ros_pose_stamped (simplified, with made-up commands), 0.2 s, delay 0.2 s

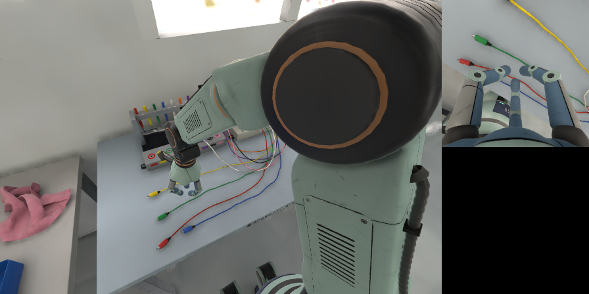R 378 154 90, 1 13 -99, 12 -98 -13, 19, tips 0 -18 146, 15 9 146, -16 9 146. Base. Camera 47 177 631, 62 -29 -73, -42 -91 0
pose: {position: {x: 0.3784, y: 0.1540, z: 0.0900}, orientation: {x: -0.996, y: -0.062, z: -0.008, w: 0.065}}
gripper: {position: 0.0193}
thumb: {thumb_x: 0.0000, thumb_y: -0.0181, thumb_z: 0.1460}
index: {index_x: 0.0146, index_y: 0.0088, index_z: 0.1459}
middle: {middle_x: -0.0155, middle_y: 0.0089, middle_z: 0.1456}
base: {forward: 0.0000, left: 0.0000, turn_left: 0.000}

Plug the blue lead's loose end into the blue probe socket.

pose: {position: {x: 0.2973, y: 0.1617, z: 0.0667}, orientation: {x: -0.992, y: -0.028, z: 0.000, w: 0.124}}
gripper: {position: 0.0181}
thumb: {thumb_x: 0.0000, thumb_y: -0.0185, thumb_z: 0.1470}
index: {index_x: 0.0158, index_y: 0.0093, index_z: 0.1469}
middle: {middle_x: -0.0161, middle_y: 0.0087, middle_z: 0.1467}
